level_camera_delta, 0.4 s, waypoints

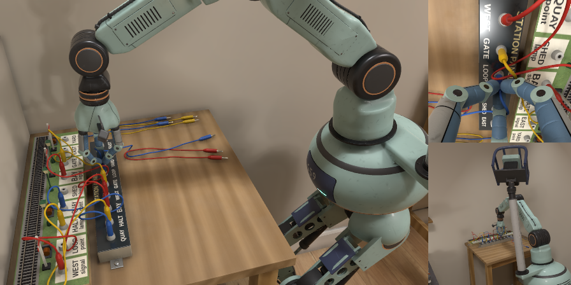R -254 534 742, -6 100 0, -99 -6 14, 3, tips 0 -9 146, 9 5 146, -8 4 146. Base. Camera 612, 0 55 83, 100 0 0

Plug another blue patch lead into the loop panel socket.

R500515500500500500510t500518490i477486483m524487483 B500500500
